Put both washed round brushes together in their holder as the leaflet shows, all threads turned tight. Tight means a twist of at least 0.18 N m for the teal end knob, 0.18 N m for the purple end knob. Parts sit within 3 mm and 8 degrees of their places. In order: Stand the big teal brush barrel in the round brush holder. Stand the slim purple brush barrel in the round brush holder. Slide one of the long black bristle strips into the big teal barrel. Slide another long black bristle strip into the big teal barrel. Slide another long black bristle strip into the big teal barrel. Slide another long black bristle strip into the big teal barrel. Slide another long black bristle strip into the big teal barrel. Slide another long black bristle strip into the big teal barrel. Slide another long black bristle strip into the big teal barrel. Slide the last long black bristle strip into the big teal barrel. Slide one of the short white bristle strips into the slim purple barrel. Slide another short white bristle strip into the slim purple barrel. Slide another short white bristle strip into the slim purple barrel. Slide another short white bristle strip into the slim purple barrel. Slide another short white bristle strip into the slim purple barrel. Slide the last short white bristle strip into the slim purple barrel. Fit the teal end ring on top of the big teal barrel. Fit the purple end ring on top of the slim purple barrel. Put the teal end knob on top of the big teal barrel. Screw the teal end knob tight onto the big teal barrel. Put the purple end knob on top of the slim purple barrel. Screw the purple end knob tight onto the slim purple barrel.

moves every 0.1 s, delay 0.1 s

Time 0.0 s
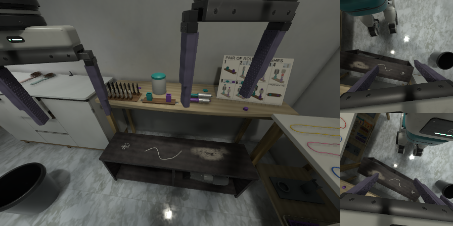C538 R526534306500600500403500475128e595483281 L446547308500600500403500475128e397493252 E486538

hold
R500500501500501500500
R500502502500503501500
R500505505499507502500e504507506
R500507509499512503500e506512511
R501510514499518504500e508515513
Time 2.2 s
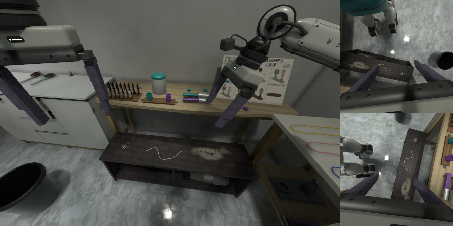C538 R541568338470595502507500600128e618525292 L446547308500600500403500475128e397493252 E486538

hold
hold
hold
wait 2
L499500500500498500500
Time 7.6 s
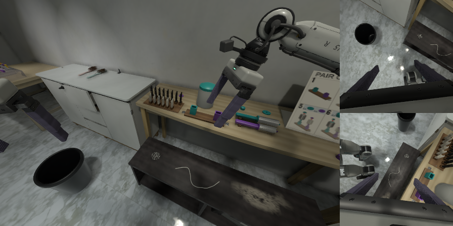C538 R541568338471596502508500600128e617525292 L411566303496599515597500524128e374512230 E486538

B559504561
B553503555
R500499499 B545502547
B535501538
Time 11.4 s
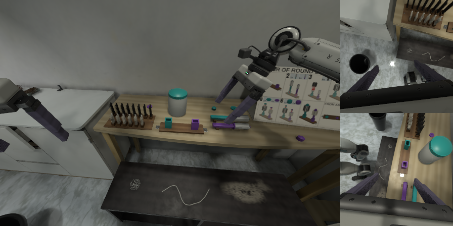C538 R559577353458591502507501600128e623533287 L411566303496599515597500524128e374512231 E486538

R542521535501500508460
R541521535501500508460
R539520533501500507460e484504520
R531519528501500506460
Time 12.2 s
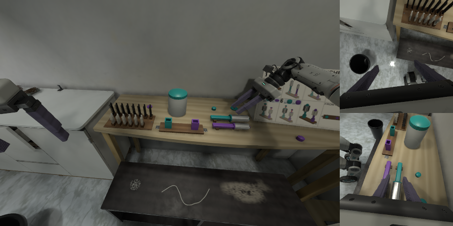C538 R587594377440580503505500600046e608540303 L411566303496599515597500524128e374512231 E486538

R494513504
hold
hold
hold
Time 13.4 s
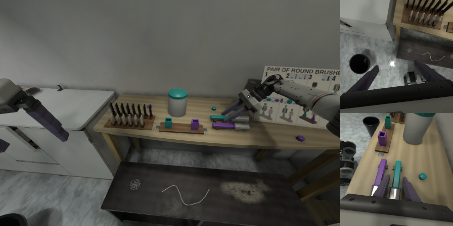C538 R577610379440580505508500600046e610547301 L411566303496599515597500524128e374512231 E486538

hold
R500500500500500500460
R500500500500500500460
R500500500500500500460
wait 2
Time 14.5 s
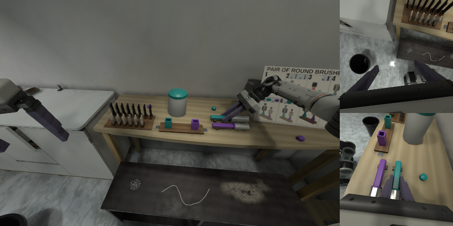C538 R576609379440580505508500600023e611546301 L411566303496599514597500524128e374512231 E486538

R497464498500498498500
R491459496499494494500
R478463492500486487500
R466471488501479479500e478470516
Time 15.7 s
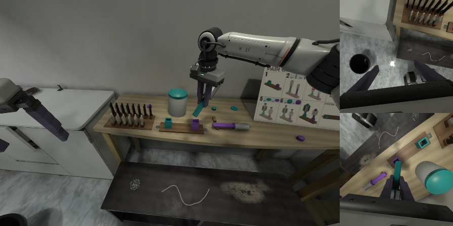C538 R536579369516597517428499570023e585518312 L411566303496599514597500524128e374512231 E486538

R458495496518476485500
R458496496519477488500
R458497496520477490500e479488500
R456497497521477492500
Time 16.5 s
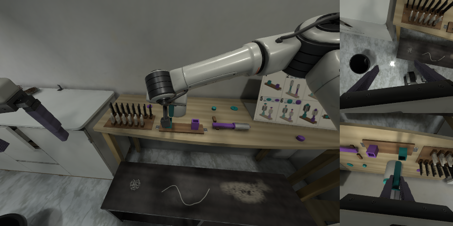C538 R501577366509563577401500512023e566511314 L411566303496599515597500524128e374512231 E486538

R493508499503496500500
R498503500
R500500500500500500500
hold
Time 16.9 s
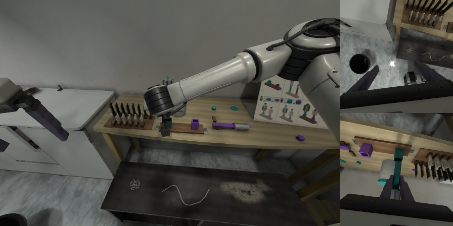C538 R499579366506561579400500508023e565513314 L411566303496599515597500524128e374512231 E486538

R500500500
R501502501
R502504501
R502505501
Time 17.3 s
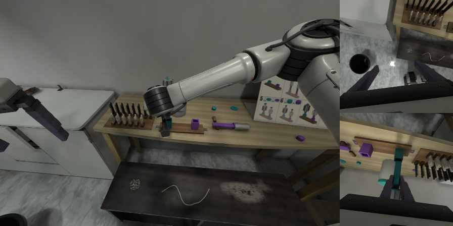C538 R500580366507561579400500508023e565513314 L411566303496599515597500524128e374512231 E486538

R502505500
R501505500
R500505500
R500505500
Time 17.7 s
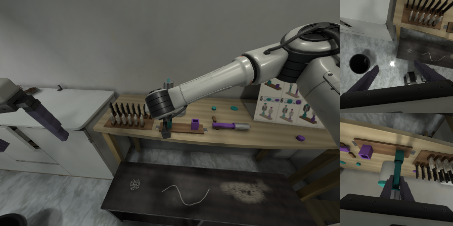C538 R500582366507561579400500508023e565514315 L411566303496599515597500524128e374512231 E486538

R500504500
R500503500
R500501500
hold
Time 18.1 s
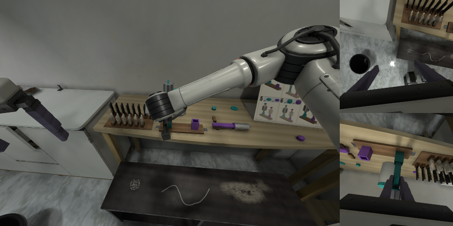C538 R500584366507561579400500508023e565515315 L411566303496599515597500524128e374512231 E486538

hold
R500508500
R500517500
R500521500
R500519500
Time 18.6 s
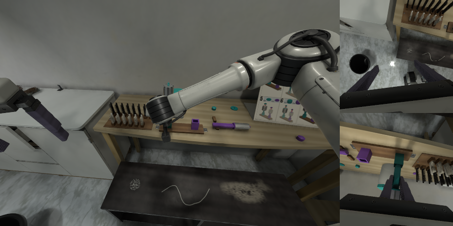C538 R500589366507561579400500508023e564518316 L411566303496599515597500524128e374512231 E486538

R500515500
R500510500
hold
hold
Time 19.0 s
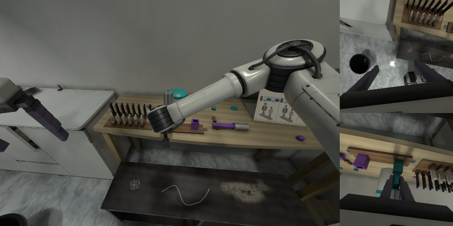C538 R500594366507560579400500508023e563521317 L411566303496599515597500524128e374512231 E486538

R500501500500500499525
hold
R500501500500500500500
hold
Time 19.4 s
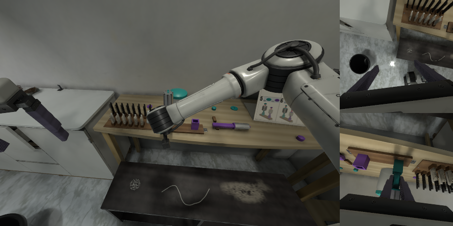C538 R500594366507560579400501508042e562521317 L411566303496599515597500524128e374512231 E486538

R500499498499500500500
R499494489494500500500
R501489480488501501500
R514487477480507503500
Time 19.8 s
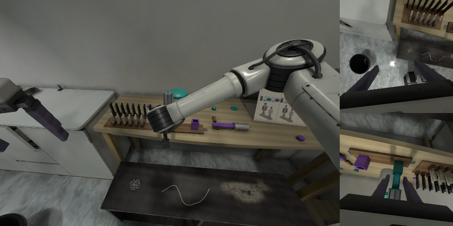C538 R500593363507565576400501508048e565518316 L411566303496599514597500524128e374512231 E486538

R529489477474514504500
R545494486473522507500
R557500496474528509500
R563504501475531511500
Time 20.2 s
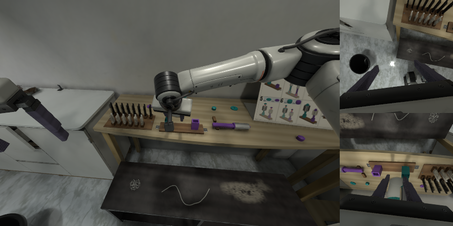C538 R515589355515588544406499533048e580517313 L411566303496599515597500524128e374512231 E486538

R562505501476531513500
R560506502478531515500e545514484
R557506503481531518500
R555507504484531520500
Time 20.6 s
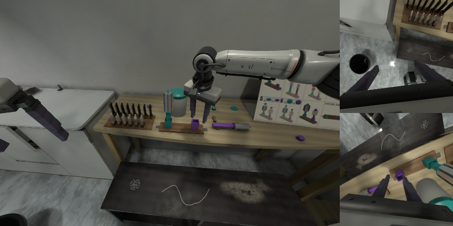C538 R541591356505600505431500573048e601524306 L411566303496599515597500524128e374512231 E486538

R555509505486530521500
R554511508489530523500
R552511509492530524500
R550511510495528523500
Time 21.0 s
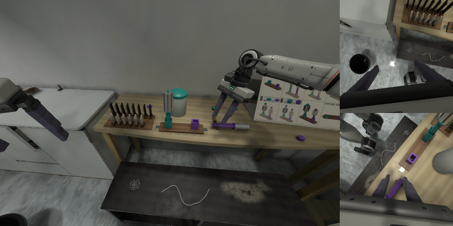C538 R565595358469595491472500596048e618534294 L411566303496599515597500524128e374512231 E486538

R546509510497526521497
R536507509499520516497
R524504507501513511497
R511502504501507505497
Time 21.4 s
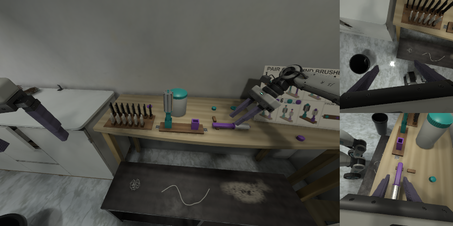C538 R583599362442582503506500600045e625540285 L411566303496599515597500524128e374512231 E486538

R504501501500502501500
hold
hold
hold
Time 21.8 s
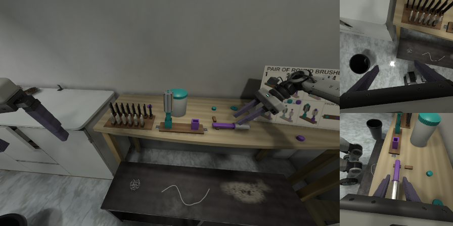C538 R585599363440580506510500600045e626540284 L411566303496599515597500524128e374512231 E486538

hold
hold
R493508500
R486516501500499500500e498501504
R484521502e497501506
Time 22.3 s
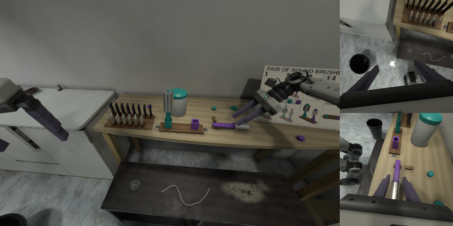C538 R582603363440580505509500600045e625540285 L411566303496599515597500524128e374512231 E486538

R484521502
R486519501
R489515501
R494508501
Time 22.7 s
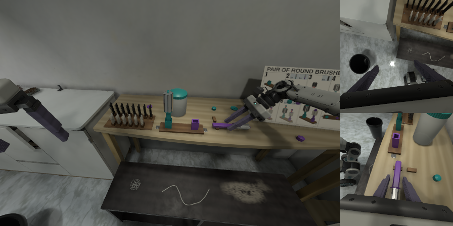C538 R576611364440580505509500600045e624542287 L411566303496599514597500524128e374512231 E486538

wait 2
R500500500500500500460
R500500500500499500460
R500500500500499500460
hold
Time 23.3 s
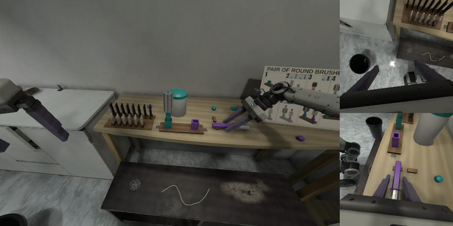C538 R575611364440580505508500600045e623542288 L411566303496599515597500524128e374512231 E486538

R500500500500500500460
R500500500500500500476
hold
hold
R500489500
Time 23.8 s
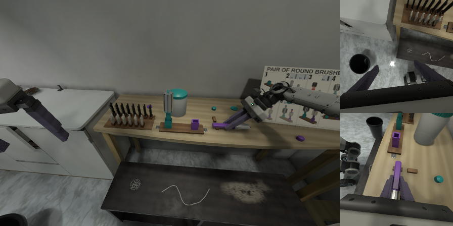C538 R575611364440580505508500600023e623542288 L411566303496599515597500524128e374512231 E486538

R500476500
R498464499500498498500
R494459498500494495500
R488463495500486487500
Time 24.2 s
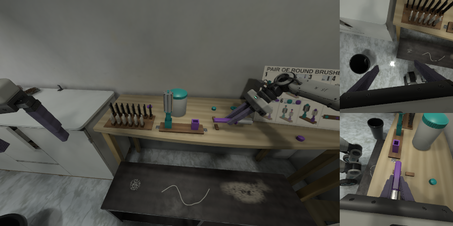C538 R574598363443582503504499600023e623538287 L411566303496599515597500524128e374512231 E486538

R482470493501479478500
R480476494503475474500e473473526
R480479495506474474500
R480482497509474475500
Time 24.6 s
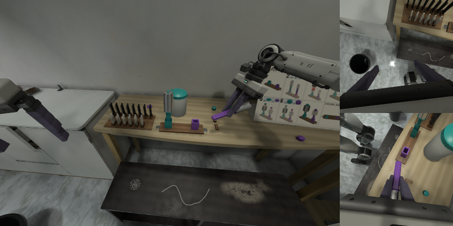C538 R566586361476597493469499595023e613528297 L411566303496599514597500524128e374512231 E486538

R480484498511474476500
R480486499512475477500
R479488500514475479500
R478491501516475482500
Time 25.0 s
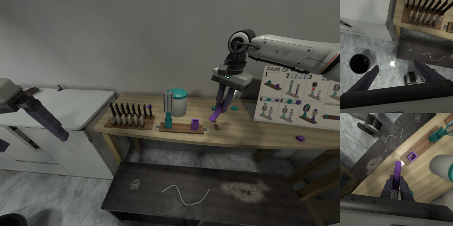C538 R557580360511599510435500576023e604520303 L411566303496599514597500524128e374512231 E486538

R478493502517476484500
R477495503518477486500
R476496503519477488500
R475497503520477490500e498494499
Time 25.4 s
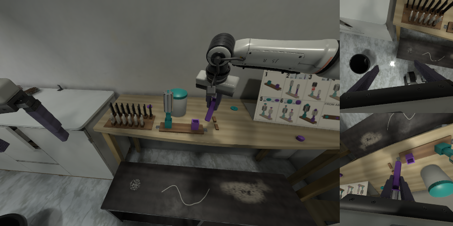C538 R547577362523587543412500548023e601517304 L411566303496599514597500524128e374512231 E486538

R475497503521478492500
R475497502521478494500
R476499501520479495500
R481505501514485497500
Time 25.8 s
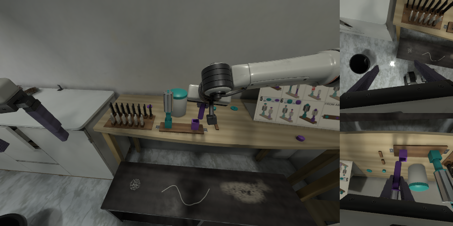C538 R536576363512566574401500516023e601517304 L411566303496599514597500524128e374512231 E486538

R488510500508492499500
R495508500504496500500
R499503500
hold
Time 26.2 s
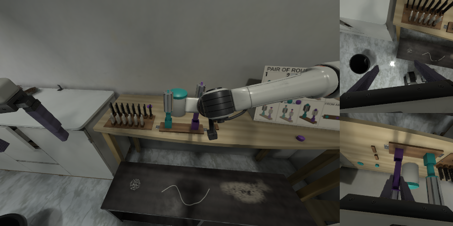C538 R533579362506560580400500508023e601520305 L411566303496599515597500524128e374512231 E486538

hold
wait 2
R501501501
R502503501
R502505501
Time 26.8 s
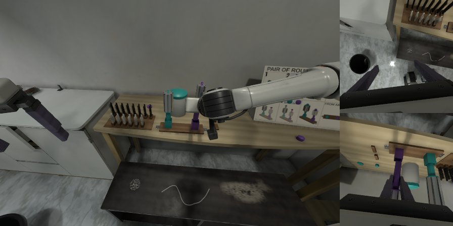C538 R533580363507560579400500508023e601520305 L411566303496599515597500524128e374512231 E486538

R501505501
R500505501
R500505500
R500505500
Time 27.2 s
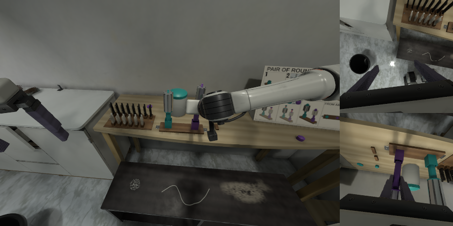C538 R534582363507561579400500508023e601521305 L411566303496599515597500524128e374512231 E486538

R500505500
R500504500
hold
hold
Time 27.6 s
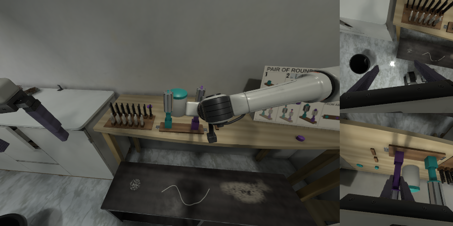C538 R534584363506561579400500508023e601522305 L411566303496599515597500524128e374512231 E486538

hold
R500509501
R500518501
R500521501
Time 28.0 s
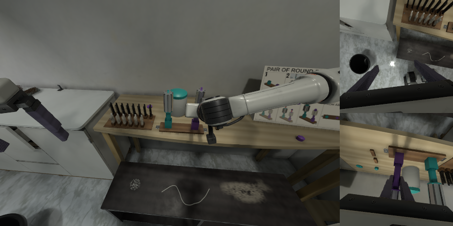C538 R534588363507561579400500508023e600524306 L411566303496599515597500524128e374512231 E486538

R500518501
R500514501
R500511501
hold
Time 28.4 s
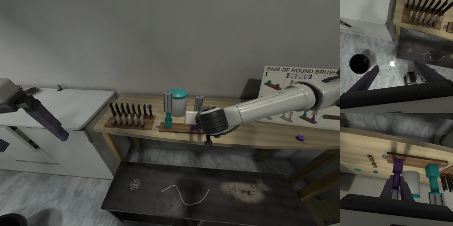C538 R534594363507561579400500508023e599527308 L411566303496599515597500524128e374512231 E486538

hold
hold
R500501501500500500525
hold
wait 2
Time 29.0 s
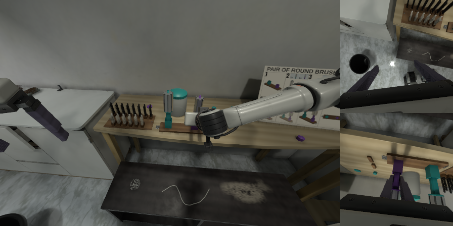C538 R534594363507561579400500508042e599527308 L411566303496599515597500524128e374512231 E486538

hold
R500500500
R500497495497500500500e501493498
R499493487493500500500
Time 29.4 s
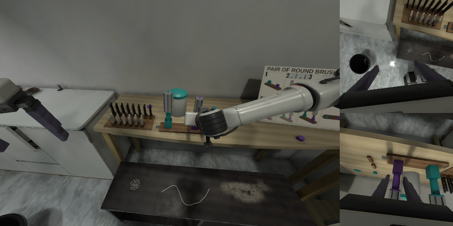C538 R534594362507562578400500508048e599526307 L411566303496599514597500524128e374512231 E486538

R500487478487503501500
R502483471480508502500
R504482472478515504500
R507484479478524506500
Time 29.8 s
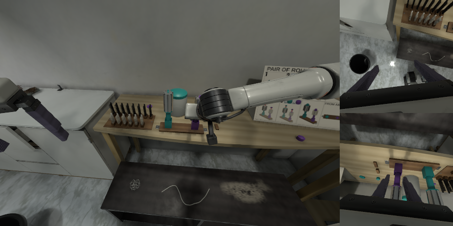C538 R534587352512580559402500520048e600519305 L411566303496599515597500524128e374512231 E486538

R510487485480530507500
R510488487481532509500e492492502
R508487488482532511500
R507486488484531512500
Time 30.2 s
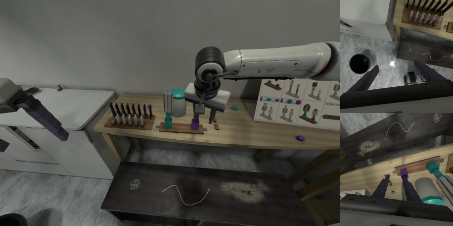C538 R538582346519595525422499562048e597516306 L411566303496599515597500524128e374512231 E486538

R506487488486531514500
R505487489488531516500
R504486491490531517503
R503485492492532518500
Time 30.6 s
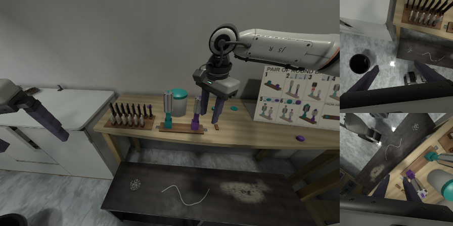C538 R540576341502600501459500591048e603518303 L411566303496599515597500524128e374512231 E486538

R502485493495530519500e529506479
R502486495497527518500
R502489497498523514500
R501492498499516510500
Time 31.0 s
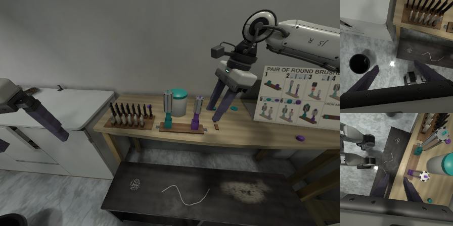C538 R541570338476597500500500600051e615522294 L411566303496599515597500524128e374512231 E486538

R500495499500509506500
hold
hold
R500500500500500500500
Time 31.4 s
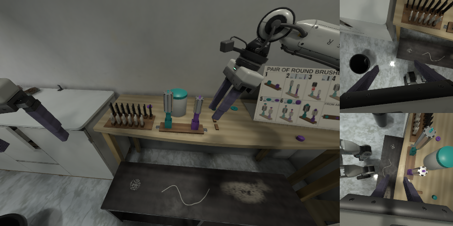C538 R541568338471596502508500600051e618523291 L411566303496599515597500524128e374512231 E486538

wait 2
R500498501 L500498500
R500494501e500493499 L500493500e500493500
R500487500e501486499 L500487500e500486500
R500480499e501481499 L500481500e500481500
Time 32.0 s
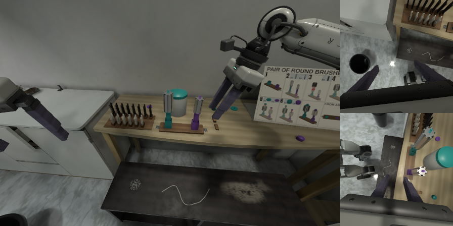C538 R541568338471596502508500600051e618521291 L411565303496599515597500524128e374511231 E486538

R500476500e500479500 L500476500e500479500
R500476500e500478500 L500475500e500478500
R500477500e500478500 L500477500e500478500
R500479500e500479500 L500479500e500479500
